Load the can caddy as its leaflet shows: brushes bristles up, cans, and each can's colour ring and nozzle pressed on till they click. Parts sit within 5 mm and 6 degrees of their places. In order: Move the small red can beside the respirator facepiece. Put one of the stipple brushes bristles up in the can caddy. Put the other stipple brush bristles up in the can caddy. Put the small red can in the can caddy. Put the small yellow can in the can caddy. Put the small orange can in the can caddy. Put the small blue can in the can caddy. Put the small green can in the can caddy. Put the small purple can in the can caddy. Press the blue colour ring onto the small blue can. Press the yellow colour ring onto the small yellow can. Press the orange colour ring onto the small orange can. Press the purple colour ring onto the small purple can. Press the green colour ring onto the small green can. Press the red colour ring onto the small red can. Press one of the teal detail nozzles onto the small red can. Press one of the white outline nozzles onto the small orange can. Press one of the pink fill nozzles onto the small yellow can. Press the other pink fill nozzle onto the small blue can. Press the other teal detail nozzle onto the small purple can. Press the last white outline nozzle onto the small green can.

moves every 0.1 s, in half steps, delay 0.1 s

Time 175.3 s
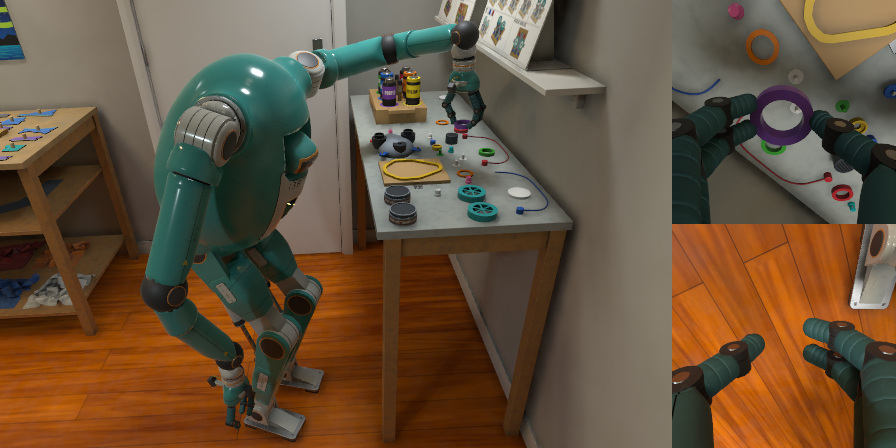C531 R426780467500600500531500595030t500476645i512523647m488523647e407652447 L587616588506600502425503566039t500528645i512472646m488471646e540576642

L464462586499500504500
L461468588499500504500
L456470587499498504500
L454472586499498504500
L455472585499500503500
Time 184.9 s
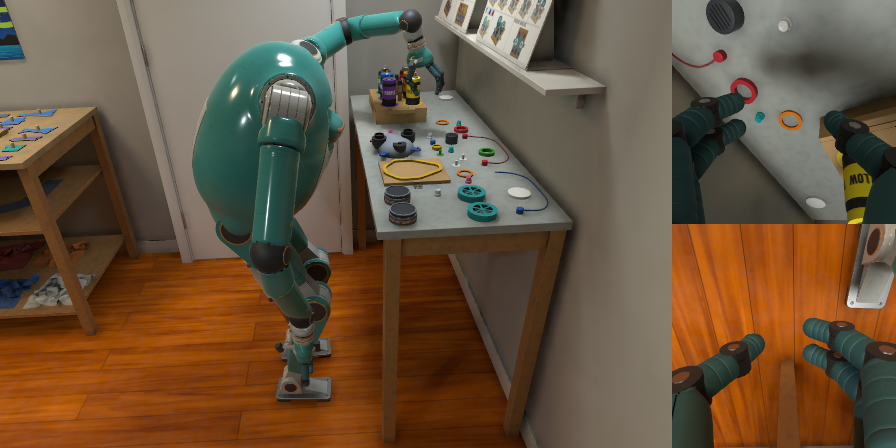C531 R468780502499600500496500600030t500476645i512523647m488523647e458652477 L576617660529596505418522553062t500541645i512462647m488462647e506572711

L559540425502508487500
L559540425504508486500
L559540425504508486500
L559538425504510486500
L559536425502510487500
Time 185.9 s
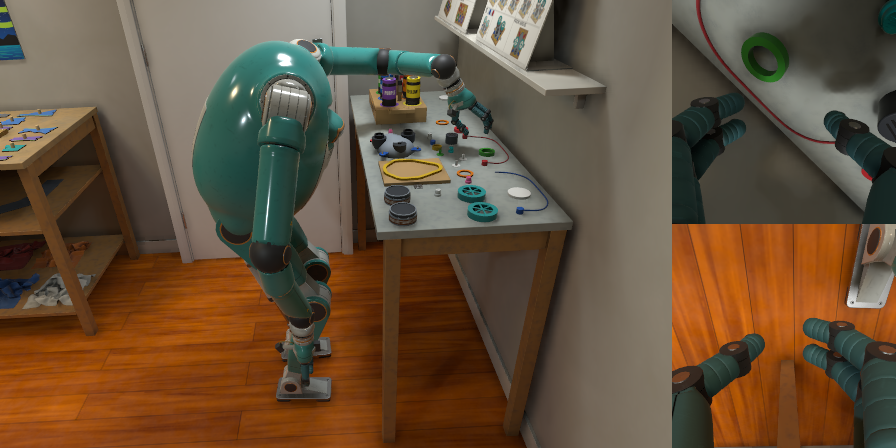C531 R468780503499600500496500600030t500476645i512523647m488523647e458652477 L609638617551586503435536566062t500541645i512462647m488462647e539594681

L531522460501506491500
L516512480
hold
hold
hold
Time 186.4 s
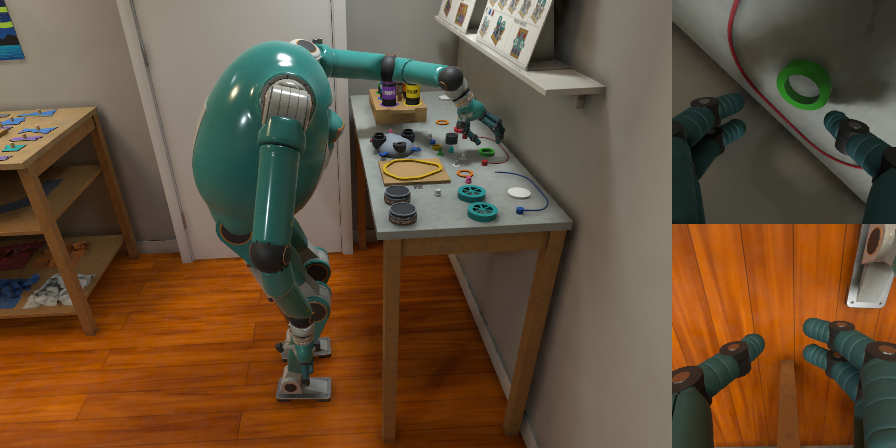C531 R469780503499600500496500600030t500476645i512523647m488523647e458652477 L615642610555583502439539569062t500541645i512462647m488462647e543598672

L501506502500500513500
L503514501500500525500
L504516499498500530500
L502518499498500532500
L504516501498500532500
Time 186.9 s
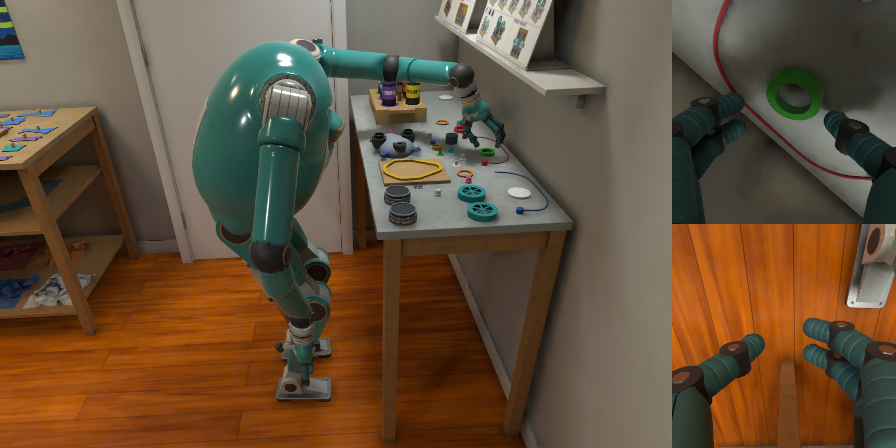C531 R468780502499600500496500600030t500476645i512523647m488523647e458652477 L615645610539592502432528568062t500541645i512462647m488462647e545597668

L504518501498500532500
L502516499498500532500
L502514499500500530500t500496500i500504500m500504500
L503512501499500528500t500495500i500505500m500505500
L503510501498500526500t500495500i500505500m500505500
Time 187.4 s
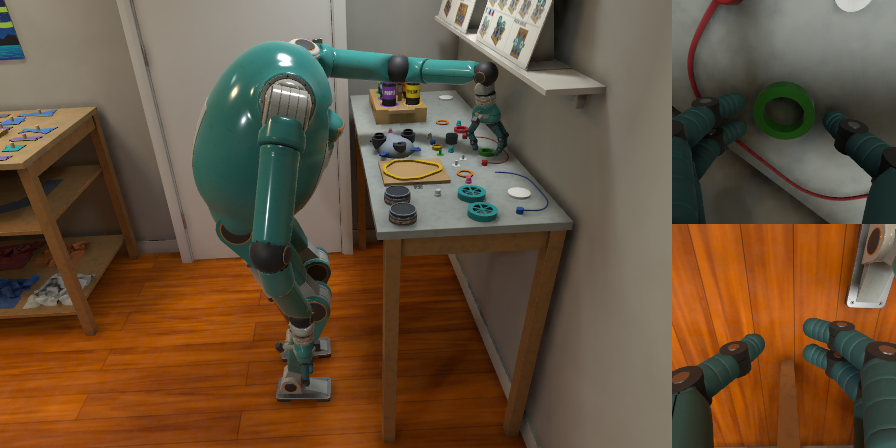C531 R468780503499600500496500600030t500476645i512523647m488523647e458652477 L615650610510600501427507568058t500539645i512463647m488463647e549595656

L502508499499500515500t500495500i500505500m500505500
Lt500495500i500505500m500505500
Lt500495500i500505500m500505500
Lt500495500i500505500m500506500
Lt500495500i500505500m500506500
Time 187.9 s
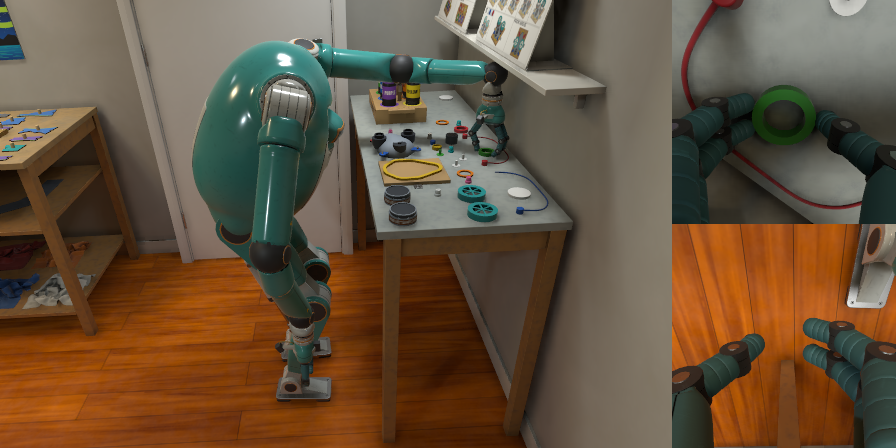C531 R468780502499600500496500600030t500476645i512523647m488523647e458652477 L615650610500600500427500568046t500533645i512470647m488470647e551593648

Lt500499500i500506500m500501500
Lt500494499i500504499m500505499
Lt500482495i500513496m500514496
Lt500471489i500521493m500522493
Lt500468487i500523492m500524492
L500502500t500468488i500523492m500524492
L500496500501500491500t500469488
L498490501500500483500
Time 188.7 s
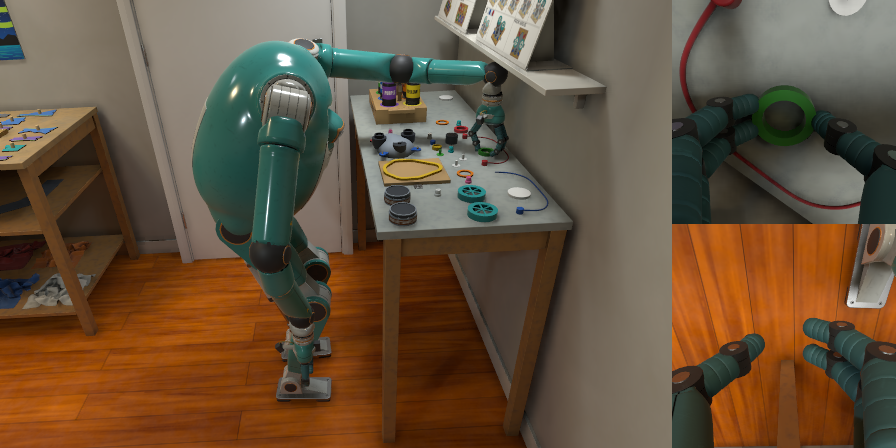C531 R468780503499600500496500600030t500476645i512523647m488523647e458652477 L615650610500600500427500568040t500530645i512473646m488473646e551593649

L496488501502498474500i500524492e489502555
L498490501502498468500
L496486499502500463500
L496484499502500463500
L496480499500502464500
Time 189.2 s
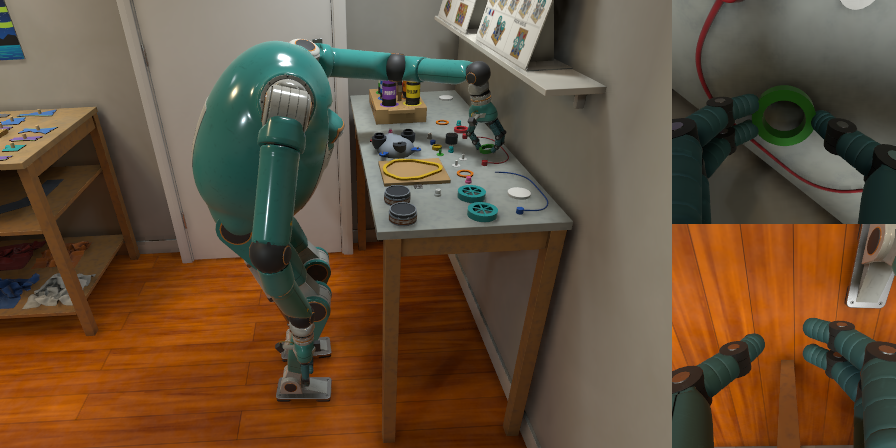C531 R468780502499600500496500600030t500476645i512523647m488523647e458652477 L615647610526597502429518568039t500530645i512473646m488473646e547595662

L496480499501502466500
L494474502500500470500
L493468509501500478500
L483454531500500494500
L471444557500500506500
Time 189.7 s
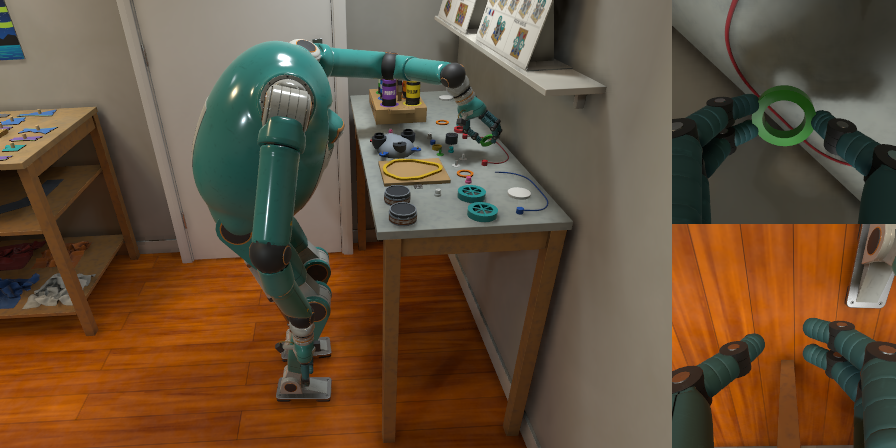C531 R468780502500600500496500600030t500476645i512523647m488523647e458652477 L614640611553585502438537569039t500530645i512473646m488473646e543595673

L460444573499500511500
L454452581500500513500e460458567
L454458586500500513500
L452460588500500513500
L452468588500500513500
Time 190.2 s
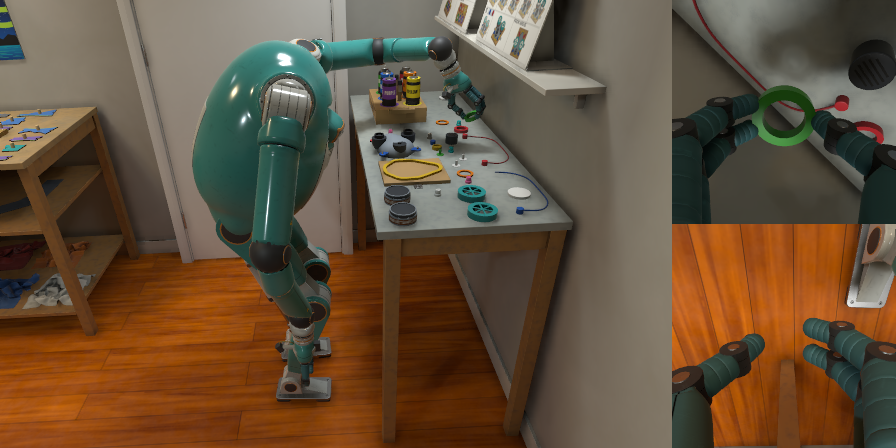C531 R469780503500600500496500600030t500476645i512523647m488523647e458652477 L603625631546589502435533569039t500530645i512473646m488473646e533585690

L452466588500498513500
L450468589500498513500
L450468589499500511500
L450468589499500511500
L449468592500500513500
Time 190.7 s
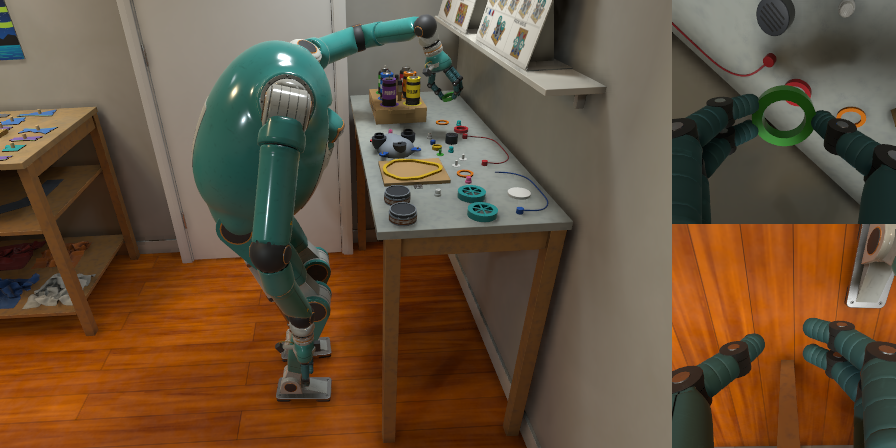C531 R469780503500600500496500600030t500476645i512523647m488523647e458652477 L589617655536593502432526568039t500530645i512473646m488473646e515576706

L450472589500500513500
L450472589499500511500
L449472590499500511500
L449474590499500511500
L449476590500498513500
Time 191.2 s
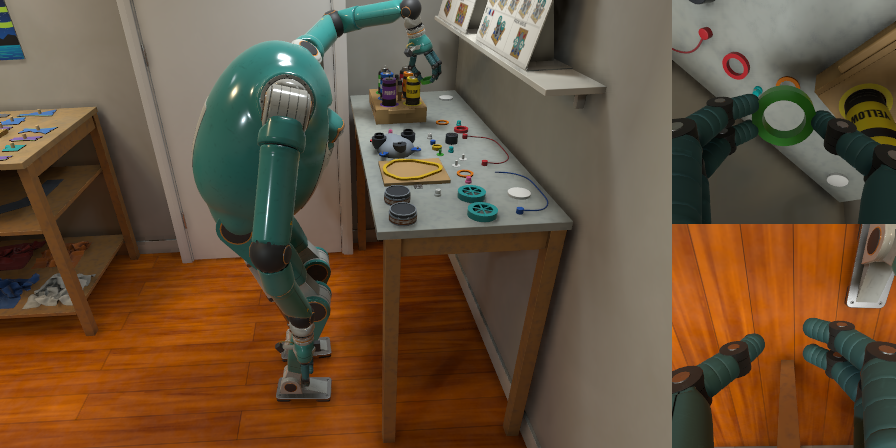C531 R468780503500600500496500600030t500476645i512523647m488523647e458652477 L575608681527596501429519568039t500530645i512473646m488473646e494565714

L449476592500498513500
L449480592500500513500
L447482592502500512500
L449486592502500512500
L452492595500500513500
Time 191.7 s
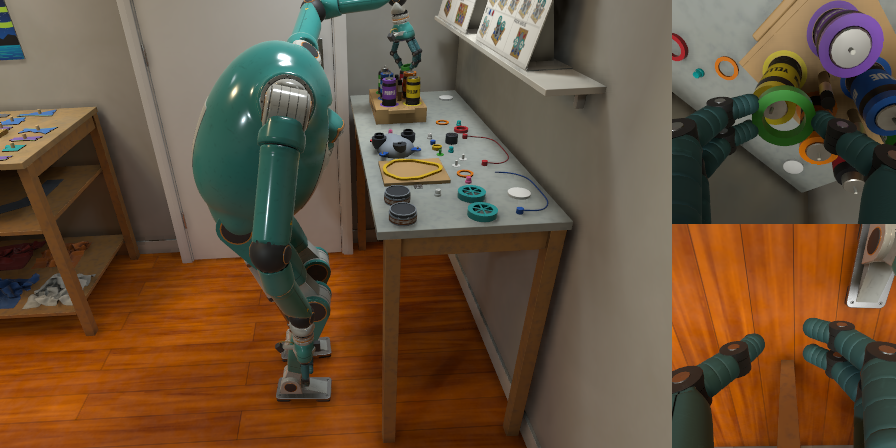C531 R468780502500600500496500600030t500476645i512523647m488523647e458652477 L561602706516599501427511568039t500530645i512473646m488473646e477553714

L453500597500500513500e482492498
L455506596500500513500e489500499
L461514596499500511500e501504502
L466524592499500511500e510510503
L475526574501500508500e515514506
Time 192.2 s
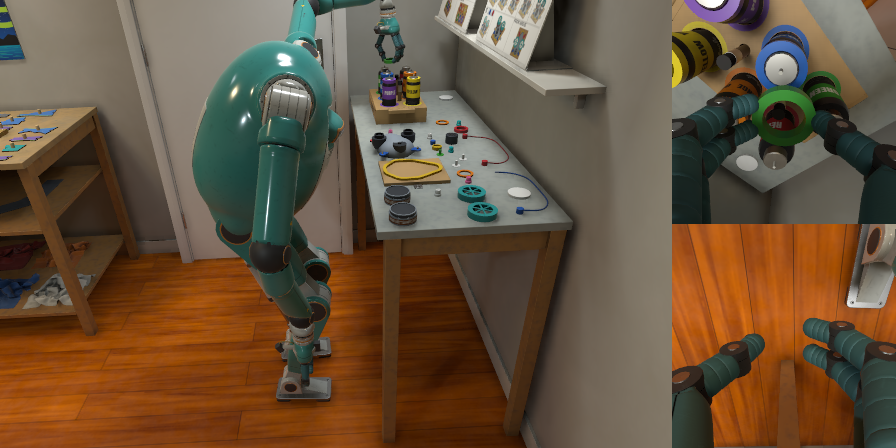C531 R468780502500600500496500600030t500476645i512523647m488523647e458652477 L548603733505600500427504568039t500530645i512473646m488473646e473551714

L485524554502500506500
L493510528501500504500
L498504507
hold
L500500500502500499500
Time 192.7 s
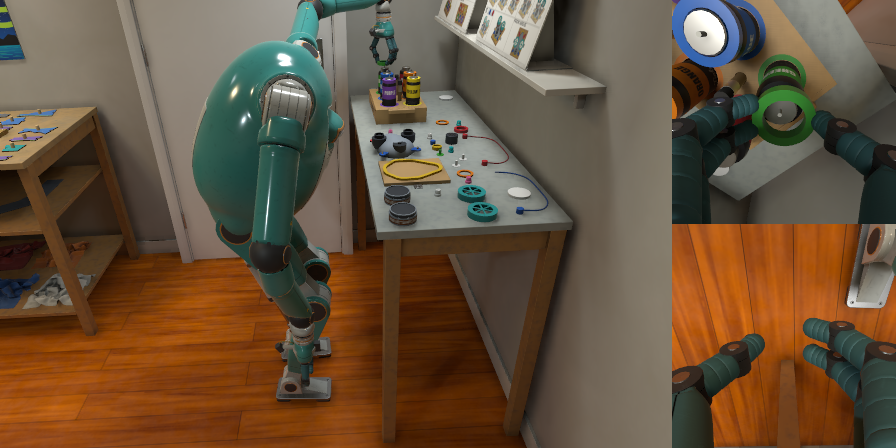C531 R468780503499600500496500600030t500476645i512523647m488523647e458652477 L544607745500600499427500568039t500530645i512473646m488473646e476554715

L500500500
hold
hold
hold
L504506501499500498500
L506512500499500496500
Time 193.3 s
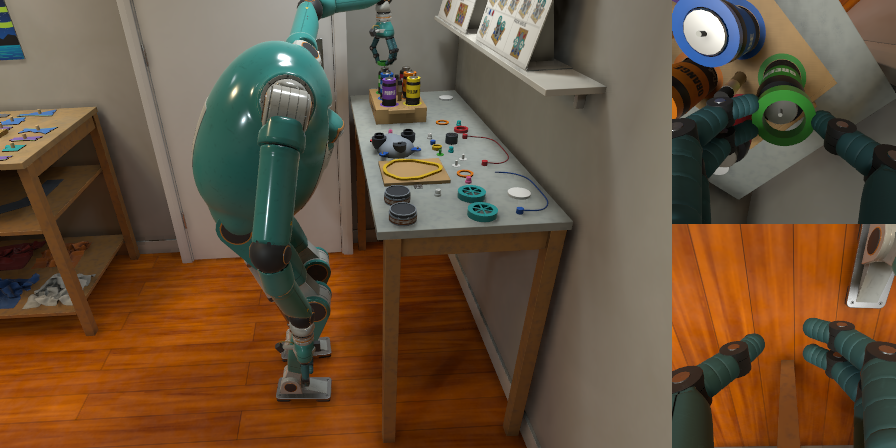C531 R468780502499600500496500600030t500476645i512523647m488523647e458652477 L544607745500600500427500568039t500530645i512473646m488473646e476554714

L504516501
L502516499
L502514499
L500512500
hold
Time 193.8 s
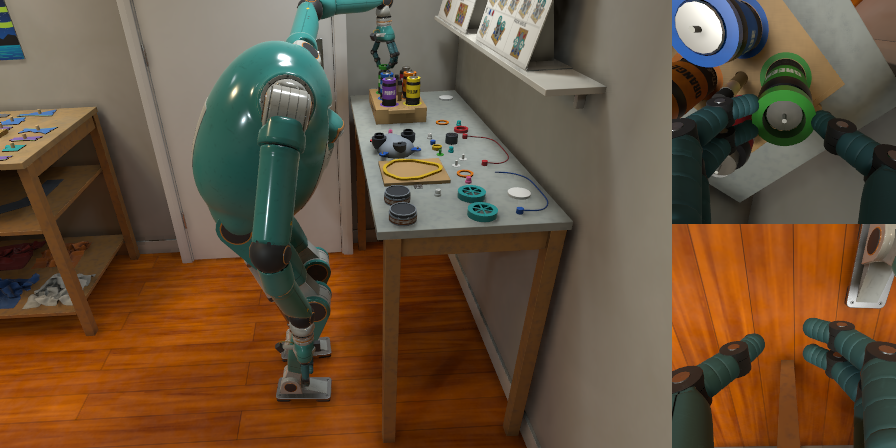C531 R468780503499600500496500600030t500476645i512523647m488523647e458652477 L545611745501600500427501568039t500530645i512473646m488473646e476554715

L498502501
hold
hold
L500508500
L500514500
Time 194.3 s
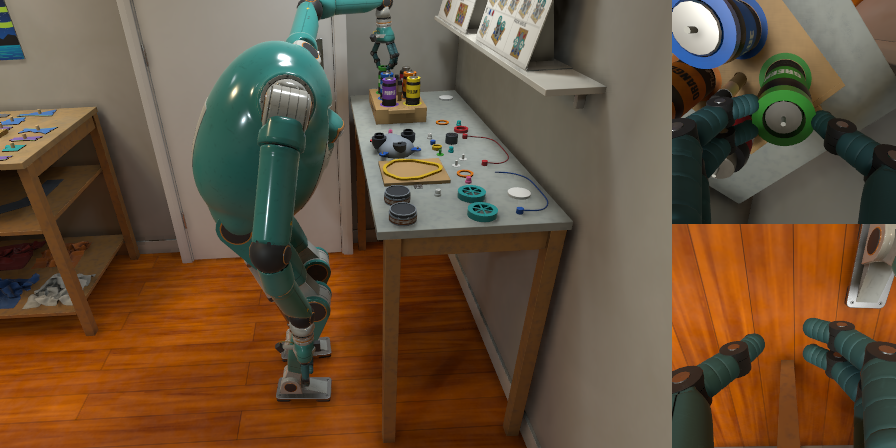C531 R468780503499600500496500600030t500476645i512523647m488523647e458652477 L545612745502600500427501568039t500530645i512473646m488473646e476554715

L502516499
L502514499
L500518500
L500524500
hold
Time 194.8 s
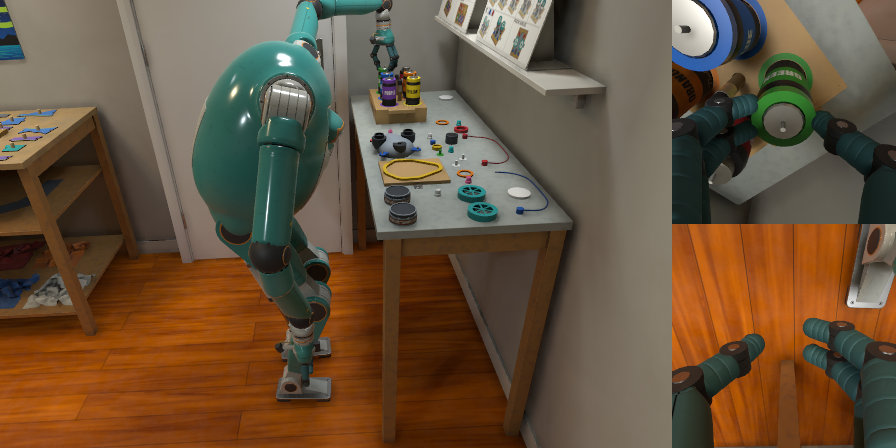C531 R468780502500600500496500600030t500476645i512523647m488523647e458652477 L545614745502600500427502568039t500530644i512473646m488472646e475554715

hold
L500514500
L500504500
L500496500
L500490500
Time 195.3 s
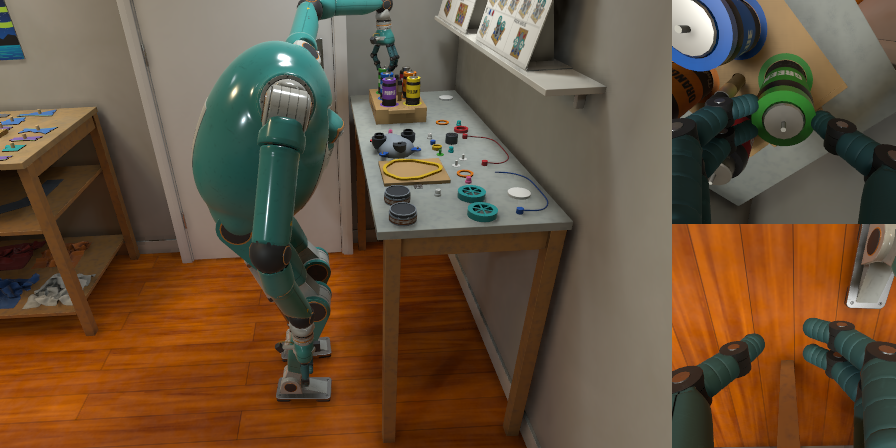C531 R468780503499600500496500600030t500476645i512523647m488523647e458652477 L545614745502600500427502568039t500530644i512473646m488472646e476554715

hold
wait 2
L500498500
hold
L499500498
L500504500t500477493i500518495m500519495
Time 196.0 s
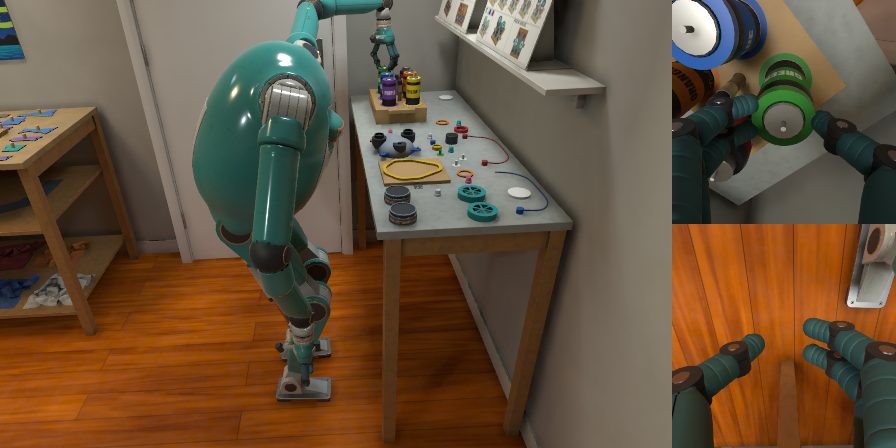C531 R469780502499600500496500600030t500476645i512523647m488523647e458652477 L545613745501600499427501568039t500530644i512473646m488472646e476554715

L500504500t500492498i500506499m500507499
Lt500501500i500499500m500499500
Lt500502500i500498500m500498500
Lt500502500i500497500m500497500
Lt500503500i500496500m500496500
Lt500507500i500492500m500493500
Li500494500
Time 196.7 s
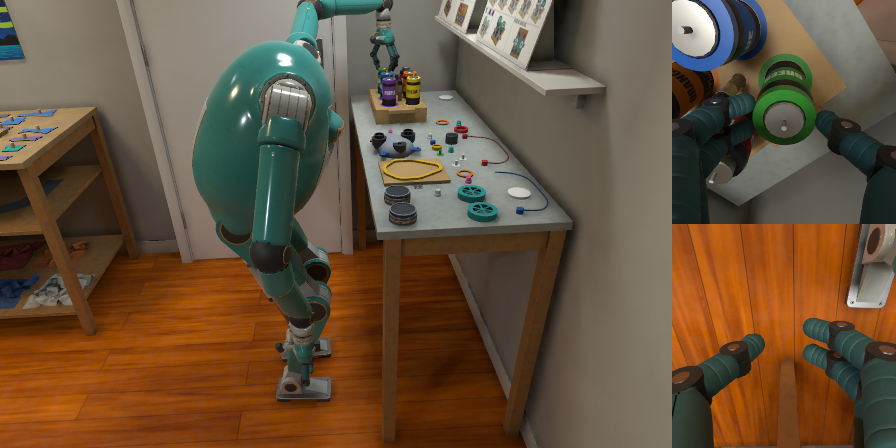C531 R469780502499600500496500600030t500476645i512523647m488523647e458652477 L545614745502600500427501568047t500534645i512469647m488468647e476554715

Lt500502501
Lm500499500
Li500499500
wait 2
L500480500
L501460497t500502500i500497500m500498500
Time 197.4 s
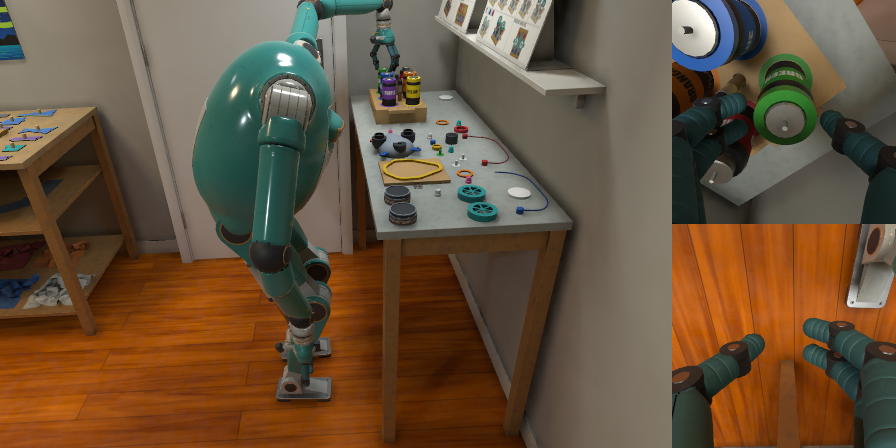C531 R468780503499600500496500600030t500476645i512523647m488523647e458652477 L545614745502600500427501568057t500538646i512463647m488463647e476554715

L513454487501500496500
L528456471501500491500t500502500i500498500
L551468451501500489500
L566484435501500491500
L574494428503502490500
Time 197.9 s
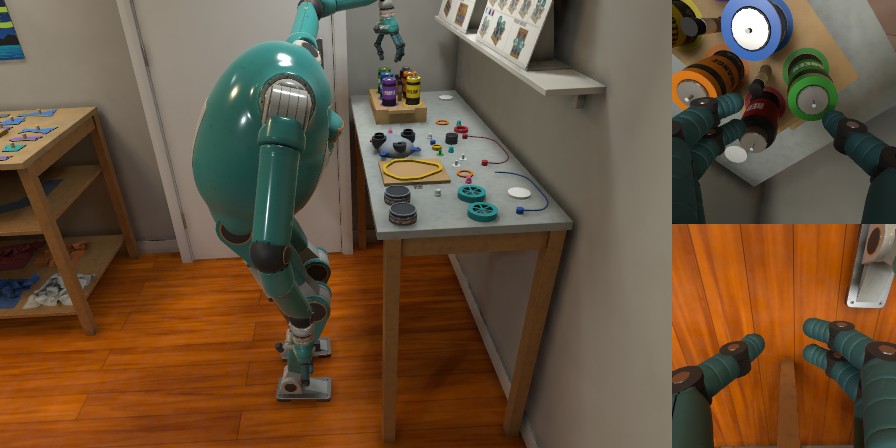C531 R468780502500600500496500600030t500476645i512523647m488523647e458652477 L551603739507600500427505568061t500539646i512461647m488462647e477554715

L576496427502502489500
L572500426501500489500
L570506427501500489500
L571514425501500489500
L567520426501500489500
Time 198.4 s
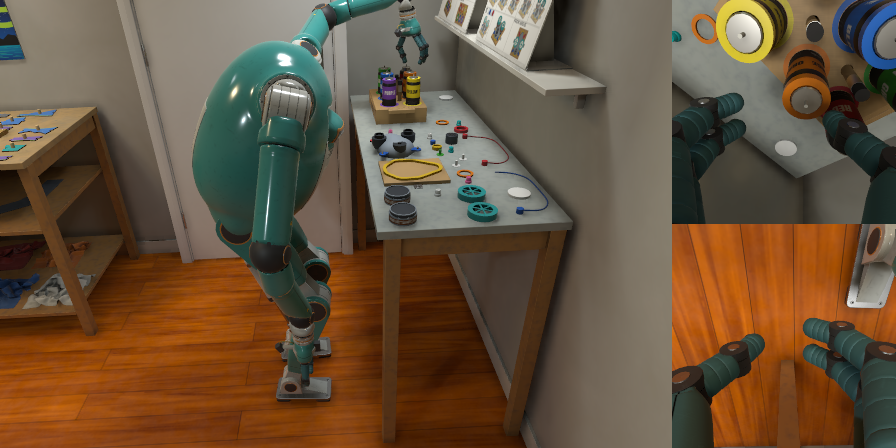C531 R468780503499600500496500600030t500476645i512523647m488523647e458652477 L572602718516599502428511569061t500540646i512461647m488462647e489562715

L562528423501500489500
L558536423501500489500e543524489
L552544425499500490500e538522489
L548552426499500490500
L545558427501500489500
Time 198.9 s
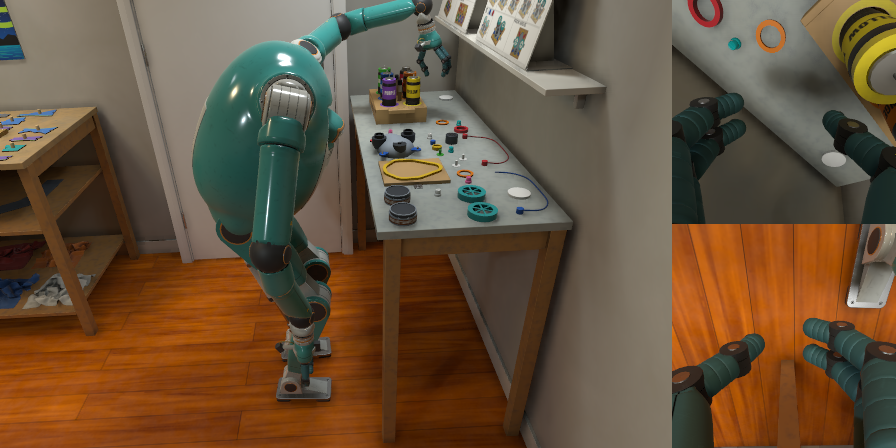C531 R469780502499600500496500600030t500476645i512523647m488523647e458652477 L589611697526597502429517569061t500540646i512461647m488462647e502569712

L540560427501500489500
L535564429499500490500
L535568429499500490500
L533566431499500490500
L530564435499500490500
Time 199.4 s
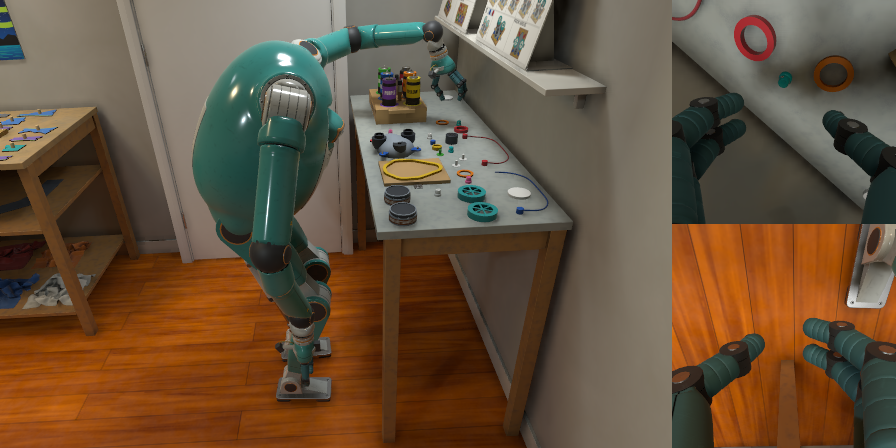C531 R468780503499600500496500600030t500476645i512523647m488523647e458652477 L600628677535594502431524568061t500540646i512461647m488462647e513580708

L523552445499500492500
L516538461498500494500
L508520480
hold
L501500502
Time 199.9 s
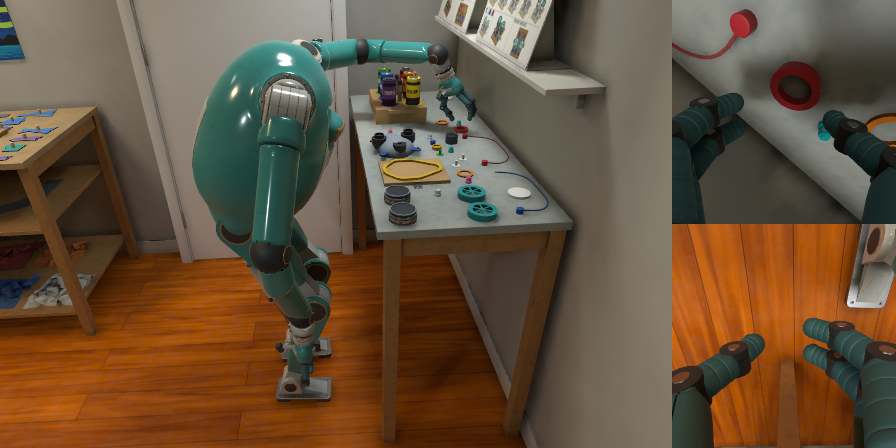C531 R469780503499600500496500600030t500476645i512523647m488523647e458652477 L606641664540592501432529568061t500540646i512461647m488462647e519588703

hold
L500502500501500502500
L503512501500500513500
L504522501500500523500
L506526498500500530500
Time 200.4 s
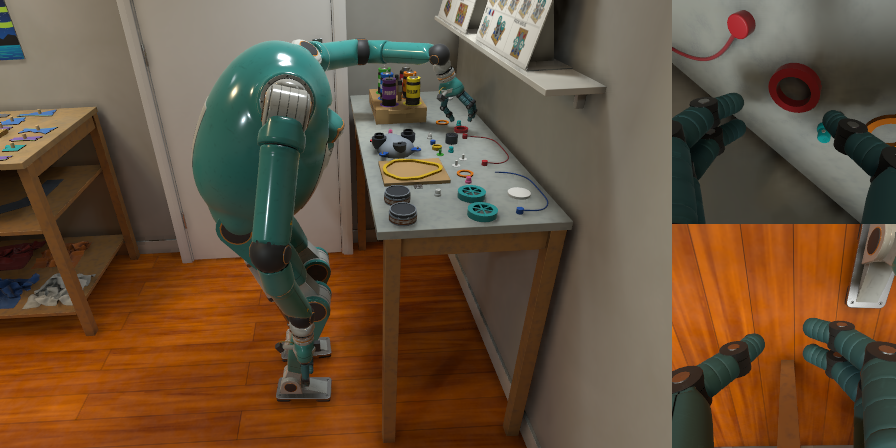C531 R468780502500600500496500600030t500476645i512523647m488523647e458652477 L606642664537593501431526568061t500540646i512461647m488462647e520589702

L506526498498500530500
L504522499499500528500
L503518501500500525500t500496500i500504500m500504500
L503516501500500523500t500495500i500505500m500505500
L502514499499500522500t500495500i500505500m500505500
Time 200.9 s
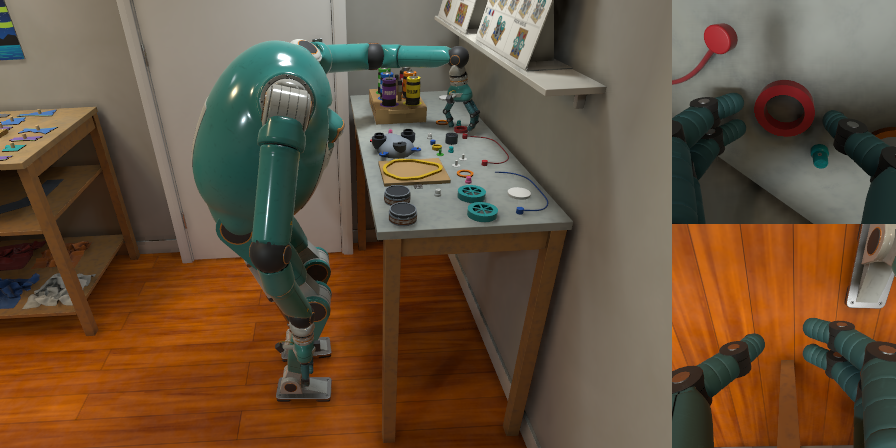C531 R468780503499600500496500600030t500476645i512523647m488523647e458652477 L606649664510599501427507568060t500539646i512462647m488462647e531591692

L500508500500500513500t500495500i500505500m500505500
L500504500t500494500i500505500m500505500
Li500505500m500505500
Lt500494500i500505500m500506500
Lt500499500i500505500m500502500
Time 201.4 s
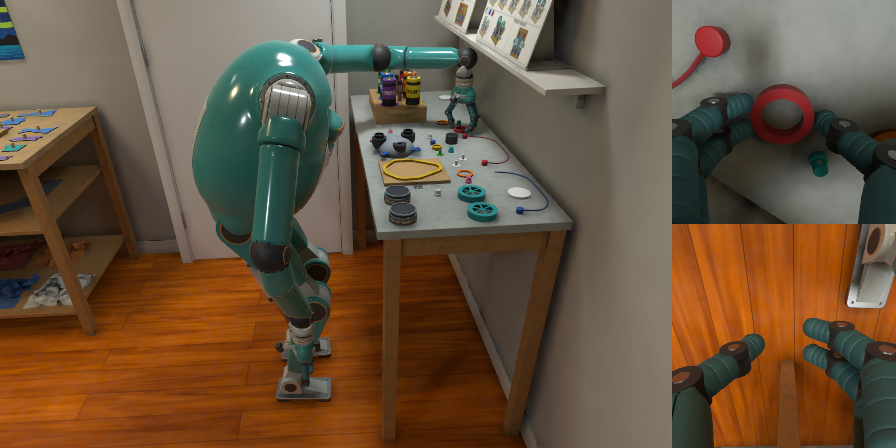C531 R468780502500600500496500600030t500476645i512523647m488523647e458652477 L606650664500600500427500568046t500532646i512469647m488469647e535592687

Lt500493498i500504499m500505499
Lt500481494i500512496m500513496
Lt500470489i500521494m500522493
Lt500468487i500524492m500525492
Lm500525492
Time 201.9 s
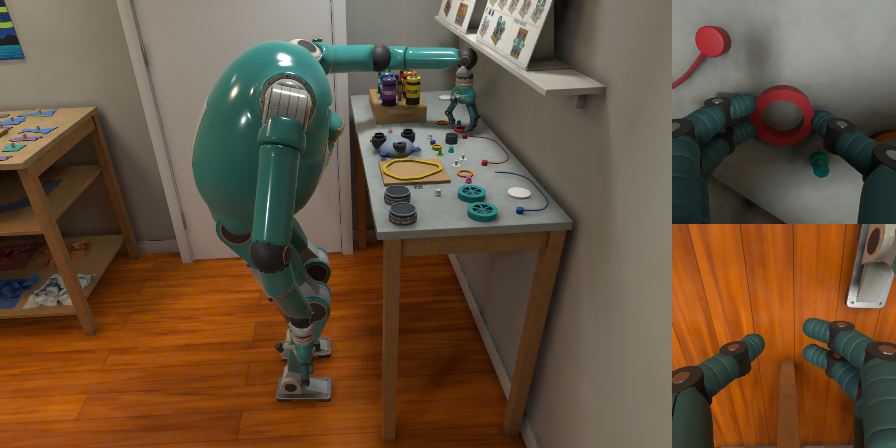C531 R468780503499600500496500600030t500476645i512523647m488523647e458652477 L606650664500600500427500568040t500529645i512472646m488471646e535592687

L500500500
L500494500500500494500e490490514
L498486501501500485500
L498480501502500474500
L497480499501500466500
L496474499500500464500
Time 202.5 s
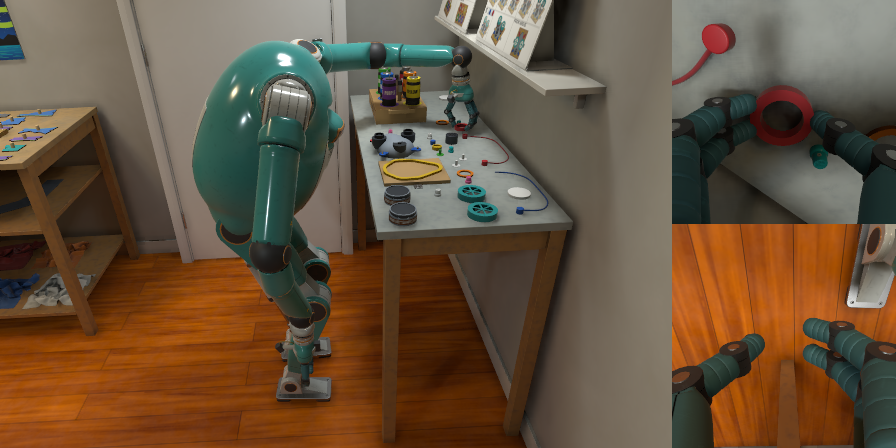C531 R469780502499600500496500600030t500476645i512523647m488523647e458652477 L606648664511599501427508568040t500529645i512472646m488471646e531590693

L496468499501500466500
L495462504500498475500
L492456513499494485500
L485446537497488499500
L475440562496486508500
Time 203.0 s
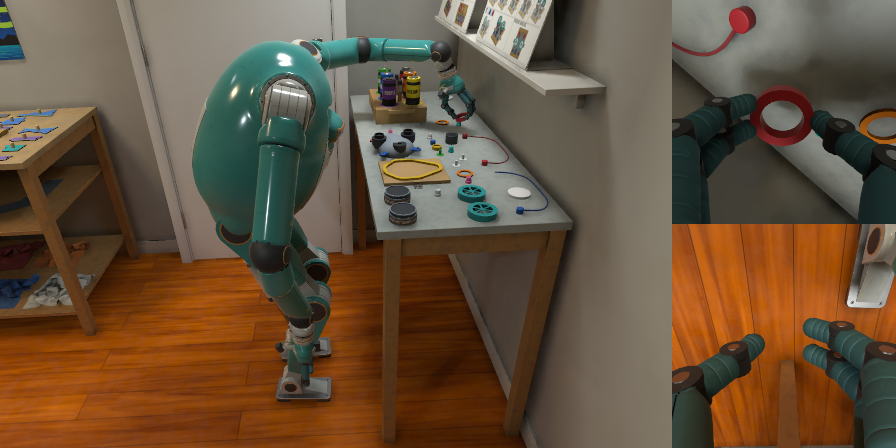C531 R468780502500600500496500600030t500476645i512523647m488523647e458652477 L605638665537593502430526566040t500529645i512472646m488471646e520586703

L470442578496486512500
L466446584496486514500
L464448586498486513500
L464450586498486511500
L464452586496486512500
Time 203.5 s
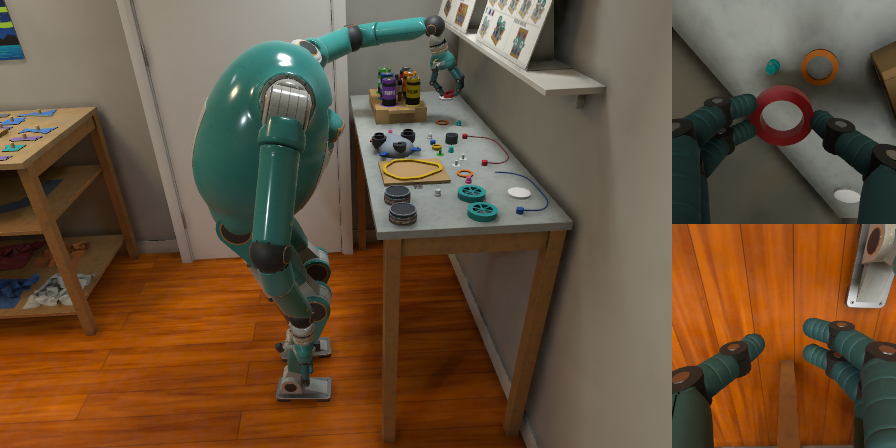C531 R468780503500600500496500600030t500476645i512523647m488523647e458652477 L597623686528596504419521555040t500529645i512472646m488471646e511577709

L462454587496486512500
L462456585498486511500
L460456586498486511500e481474507
L456458587498484513500e484476501
L454464588498484513500e487478500
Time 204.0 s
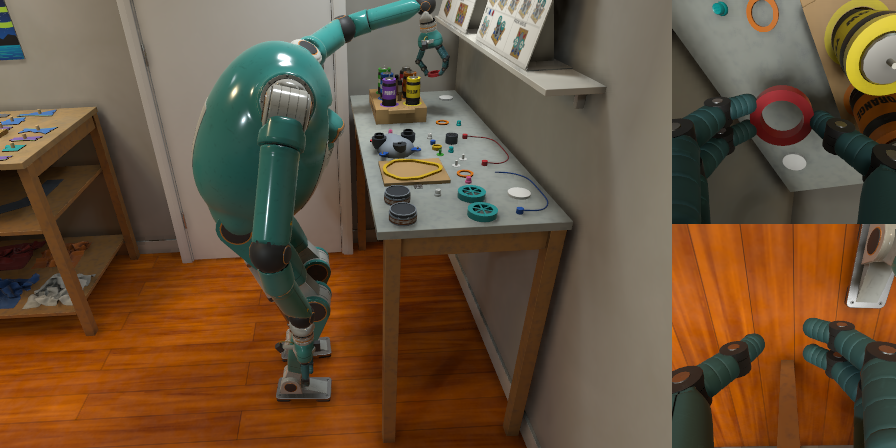C531 R468780503499600500496500600030t500476645i512523647m488523647e458652477 L586610710517599503411514543040t500529645i512472646m488471646e504570712

L452472588498484511500
L450480589498484511500
L449496590496484512500
L451512585498486511500
L462520568499488509500
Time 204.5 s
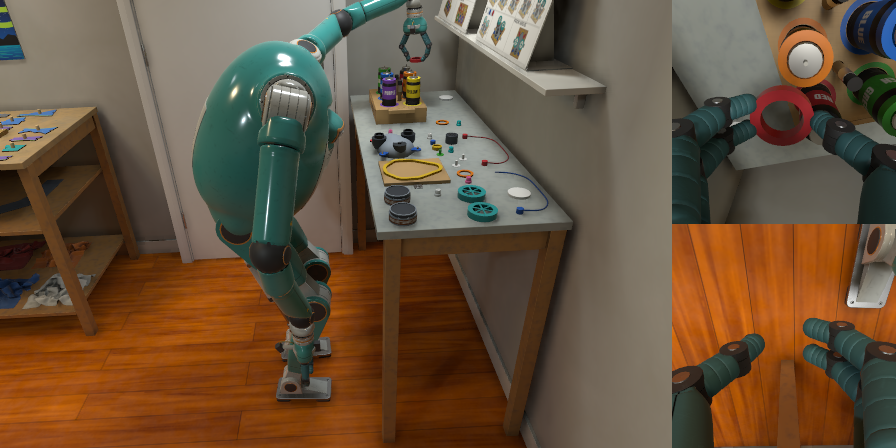C531 R468780502500600500496500600030t500476645i512523647m488523647e458652477 L573603735505600501404504529040t500529645i512472646m488471646e502566712

L476522546498492507500
L489514523
hold
L500500500502498499500
hold
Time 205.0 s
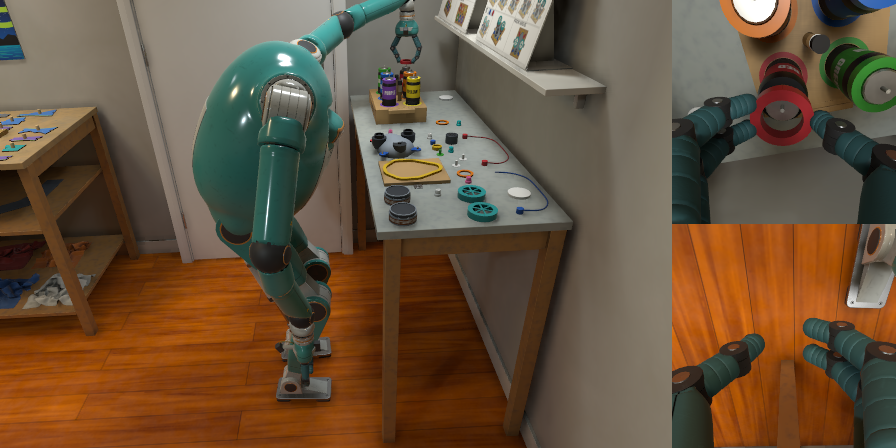C531 R468780502499600500496500600030t500476645i512523647m488523647e458652477 L567607746500600499403500523040t500529645i512472646m488471646e503567711

hold
hold
L500500500
L500504500
L499510498501500497500
L501514497502500495500
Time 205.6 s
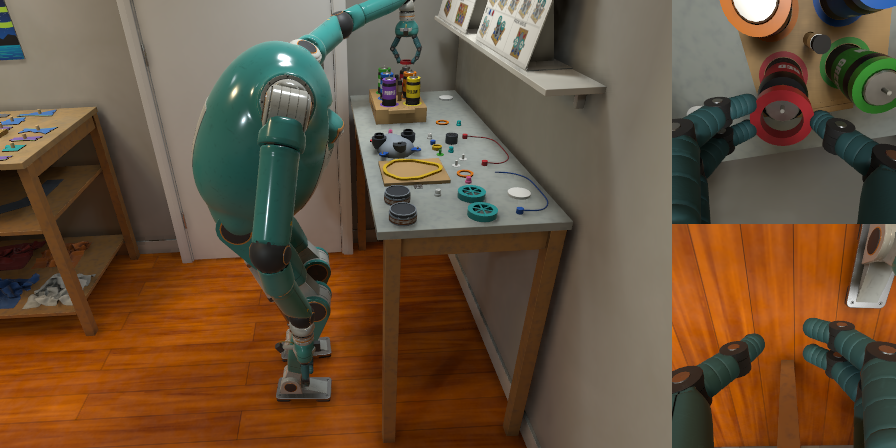C531 R468780502499600500496500600030t500476645i512523647m488523647e458652477 L567608746500600500402500522040t500529645i512472646m488471646e502567712

L499516498
L499516498
L500514500
L501510502
hold
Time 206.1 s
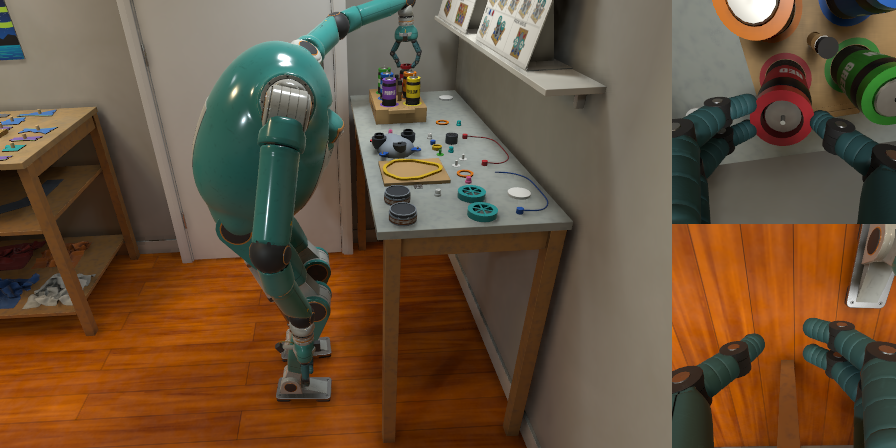C531 R468780502499600500496500600030t500476645i512523647m488523647e458652477 L567612746502600501402502522040t500529645i512472646m488471646e499568713

hold
hold
L500506500
L500514500
L500516500
L500514500
